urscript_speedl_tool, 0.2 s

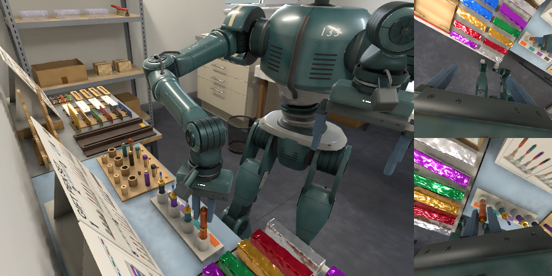R 2 453 428, -1 100 -1, -97 -1 25, 20. L 260 254 387, 0 100 0, -80 0 60, 110. Base. Camera 1355, 1 51 86, 100 -2 0

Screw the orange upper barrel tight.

speedl(in_tool([0.000, 0.000, 0.000, 0.01, -0.01, -0.64]), a=5) # right
rq_move(209) # right
speedl(in_tool([0.000, 0.000, 0.000, 0.00, 0.00, 0.00]), a=5) # left
rq_move(0) # left
set_base([0.000, 0.000, 0.00])
